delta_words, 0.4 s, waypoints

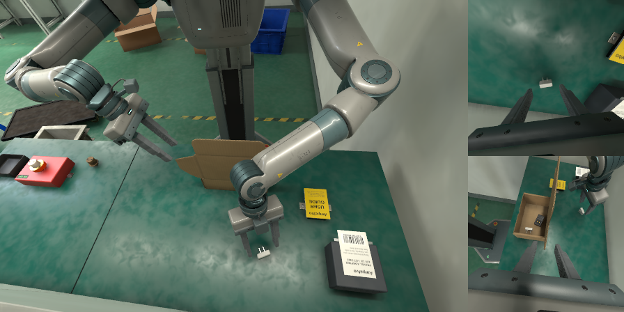R -230 479 374, 46 88 -6, -11 -1 -99, 46. L 26 653 142, 11 94 -32, 95 0 31, 70. Base. Camera 1521, -7 81 58, 100 8 0

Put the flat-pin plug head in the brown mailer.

R right 0 L right 4 down 44 near 11 tipaway 0 B500500500
